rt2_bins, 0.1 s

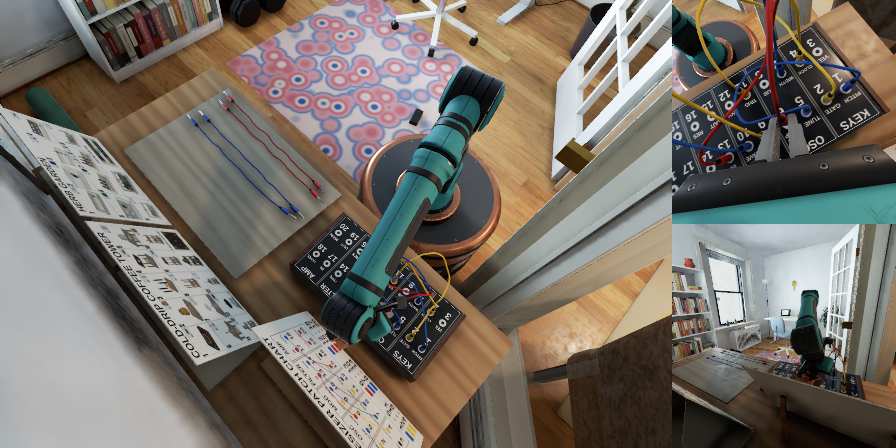R 692 140 125, -52 24 -82, 42 91 0, 12. Base. Camera 1005 149 1113, -39 -23 -89, -60 79 6

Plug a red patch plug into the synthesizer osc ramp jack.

0 128 128 124 128 128 128 254 128 128 128
